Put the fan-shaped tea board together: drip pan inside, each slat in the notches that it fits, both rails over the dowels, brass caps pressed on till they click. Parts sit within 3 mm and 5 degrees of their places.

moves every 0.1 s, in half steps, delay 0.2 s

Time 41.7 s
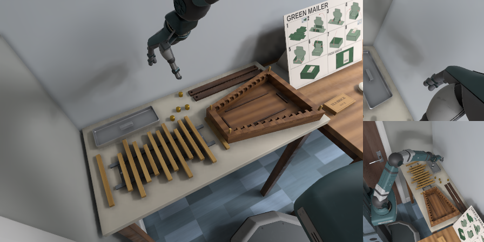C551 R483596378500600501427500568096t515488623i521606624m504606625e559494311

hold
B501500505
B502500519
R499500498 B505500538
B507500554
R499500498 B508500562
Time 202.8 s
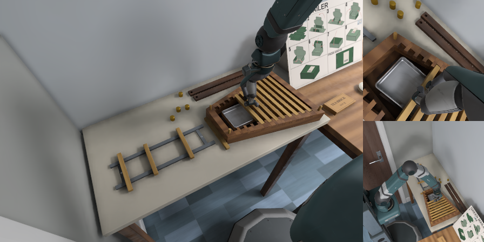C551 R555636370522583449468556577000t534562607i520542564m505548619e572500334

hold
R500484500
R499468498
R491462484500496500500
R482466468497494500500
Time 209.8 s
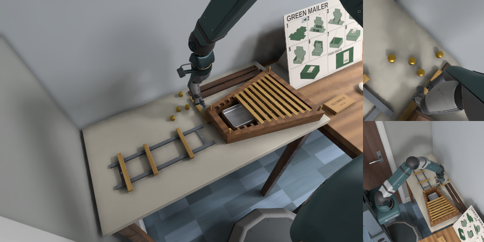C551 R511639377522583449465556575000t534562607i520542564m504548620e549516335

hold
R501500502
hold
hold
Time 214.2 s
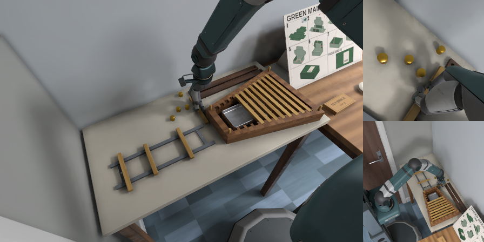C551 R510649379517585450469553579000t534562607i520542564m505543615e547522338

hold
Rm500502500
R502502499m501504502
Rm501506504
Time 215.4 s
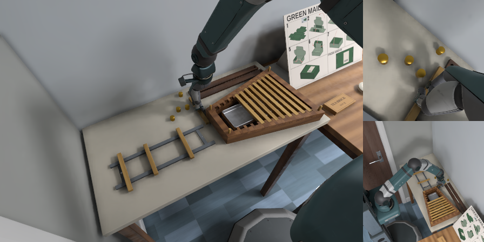C551 R510649379517585450469553579000t530562607i520542564m505543614e547522338

Rt504501499m500501502
Rm499507507
Rt503501499m499508507
Rt503501499m499508506
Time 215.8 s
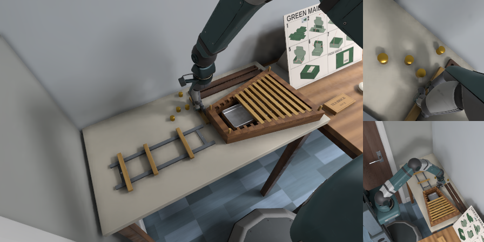C551 R510649379517585450469553579000t531562607i520542564m506537609e547522338

Rt501501500m500508504
Rm500502501
Rm500500498
Rm500496496
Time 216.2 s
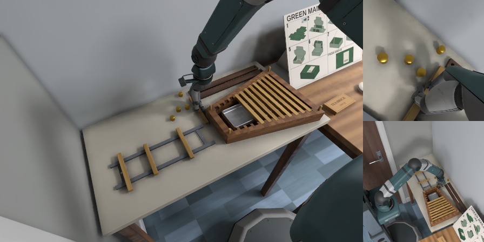C551 R510649379517585450469553579000t535562607i520542564m505545616e547522338

Rm500494495
Rm500496497
Rt501500499m500498500
Rt502500499m500501503
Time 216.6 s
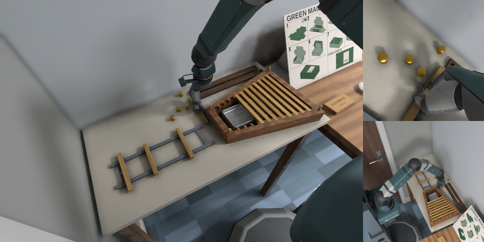C551 R510649379517585450469553579000t535563607i520542564m505542613e547522338

Rm500503504
R501502502t500501500m500502501
Rt499501500
R503502500t498500500
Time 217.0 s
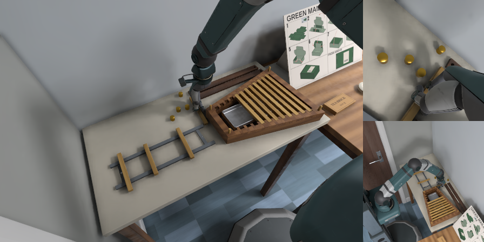C551 R510649379517585450469553579000t536562606i520542564m505542614e547522338

hold
R500500500t499500500
hold
hold
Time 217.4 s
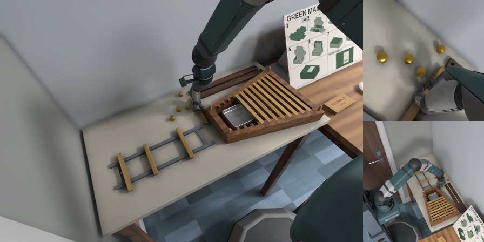C551 R510650379517585450469553579000t535563607i520542564m505543614e547522338

R500502500
Rm500501501
hold
R502502499m500502501
Rm500503501
Rm500503502
Rt501500500
R500502500t500501500m500504503
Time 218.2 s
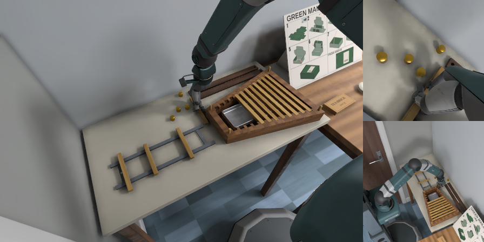C551 R510650379517585450469553579000t535563607i520542564m505543614e547522338

hold
R500500500t499500500m499504503
hold
Rm499503503
Rm500501502
Rm500500501
Rt492501500m500499499
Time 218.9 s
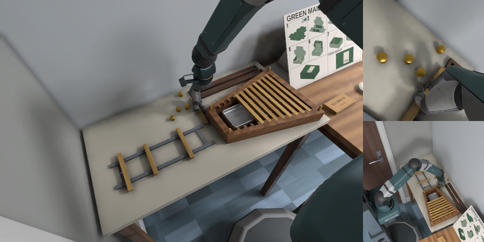C551 R510650379517585450469553579000t535563607i520542564m505544616e547522338

Rm500499497
hold
Rt494501500m500500498
Rt494501500
Rm500500501
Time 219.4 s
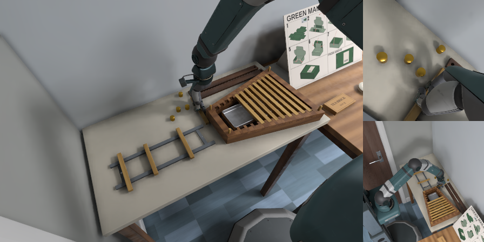C551 R510650379517585450469553579000t530563607i520542564m505543613e547522338

Rt494502499m500500502
Rm500500502
Rm500500502
hold
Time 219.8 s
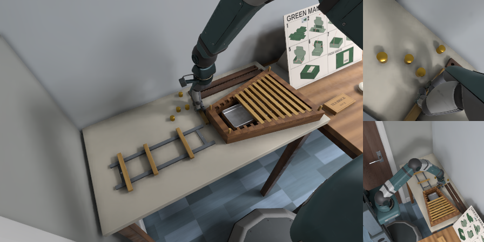C551 R510650379517585450469553579000t528562608i520542564m505543614e547522338

hold
R500494500
R500488500
R500486500
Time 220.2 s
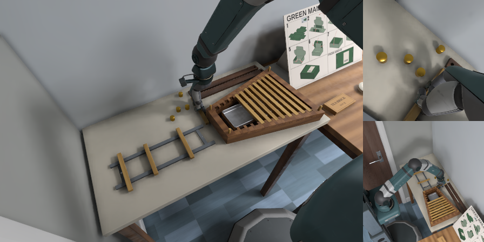C551 R510650379517585450469553579000t528562608i520542564m505543615e547522338

R500488500
R500492500
hold
hold
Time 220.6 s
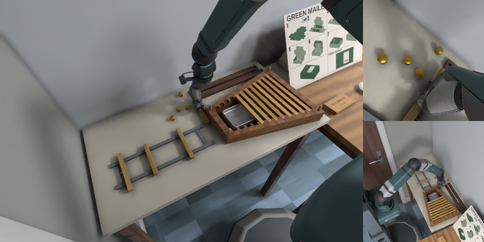C551 R510647379517585450469553579000t528562608i520542564m505544616e548520338

hold
R500486500
R500468500
R500446500
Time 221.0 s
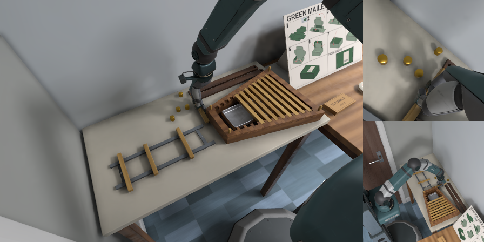C551 R510646379517585450469553579000t528562608i520542564m505544616e548519337

R502434499
R509434496
R523444491500498500500
R542466487500496500500
